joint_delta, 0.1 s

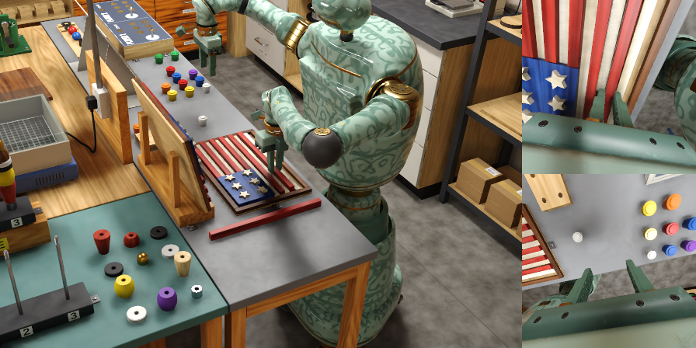R joints 134 84 -102 127 152 -130 92, 366 -371 159, 0 0 -100, 0 -100 0, 60. L joints 104 24 -97 128 120 -103 47, 349 59 36, 0 2 -100, -100 -1 0, 15. Torso joints 248. Base. Camera 1143 1408 1101, -40 -72 -57, -88 47 3

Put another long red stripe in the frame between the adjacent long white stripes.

R500500500500500500499500 L499499500500499501502485 B500500500
